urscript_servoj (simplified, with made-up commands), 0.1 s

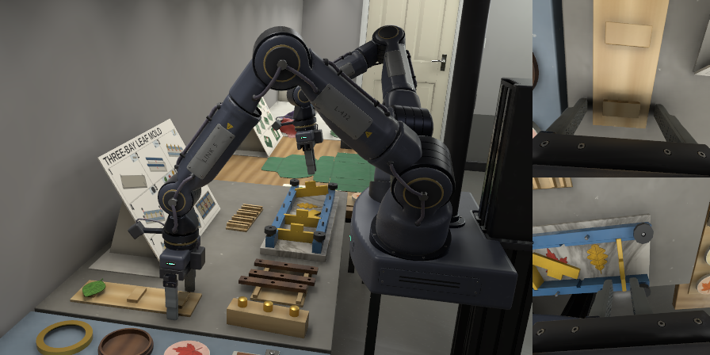R joints -105 -36 -111 120 -55 72 28, 308 -328 120, -21 5 -98, -4 -100 -4, 24. L joints 0 50 -18 93 -10 35 -3, 501 285 13, 0 0 -100, 1 -100 0, 97. Torso joints 589. Base. Camera 187 1147 570, 16 -94 -31, -98 -18 3
right: servoj([-1.8355, -0.6290, -1.9298, 2.0905, -0.9666, 1.2607, 0.4938])
right: rq_move(199)
left: servoj([0.0031, 0.8767, -0.3141, 1.6167, -0.1785, 0.6028, -0.0444])
left: rq_move(31)
set_torso([0.589])
set_base([0.000, 0.000, 0.0000])

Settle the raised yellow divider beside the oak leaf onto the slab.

right: servoj([-1.8408, -0.6317, -1.9307, 2.0906, -0.9688, 1.2626, 0.4928])
set_base([0.000, 0.000, 0.0005])
